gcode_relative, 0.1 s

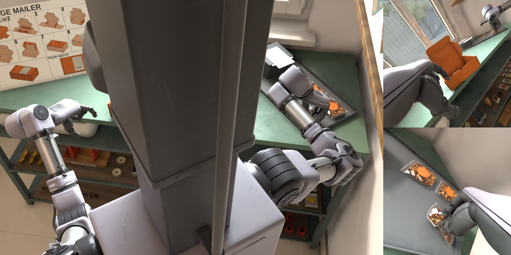R 358 -684 825, -14 3 -99, -16 -99 0, 5, tips 15 34 124, 21 54 126, 5 54 125, -11 48 122, -29 50 110. L 625 56 923, 10 -36 -93, -43 82 -37, 45, tips 15 -5 125, 24 -87 126, 5 -43 74, -11 -40 66, -27 -37 60. Base. Camera -282 128 1866, 58 -30 -76, -47 -88 -2

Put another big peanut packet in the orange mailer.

T1 G91 G1 X1.3 Y2.3 Z16.5 A0.0 B0.0 C0.8 S3.2
T2 G91 G1 X0.0 Y0.0 Z0.0 A0.0 B0.0 C0.0 S45.3
